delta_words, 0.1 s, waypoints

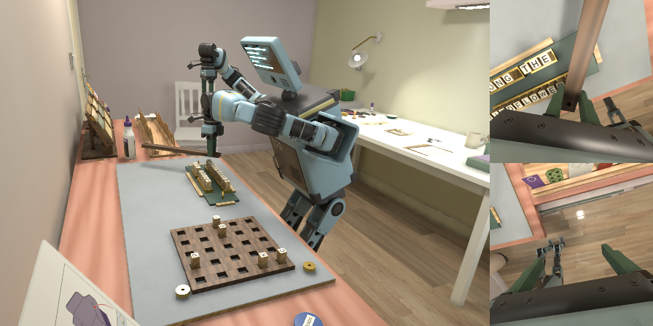R -178 252 1665, 0 100 0, -38 0 92, 110. L -116 426 1269, 0 100 1, 28 -1 96, 28. Base. Camera 1509, 2 35 94, 100 -4 0

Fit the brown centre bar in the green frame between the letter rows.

R right 0 L right 20 near 70 cw 18 close 28 B500500500
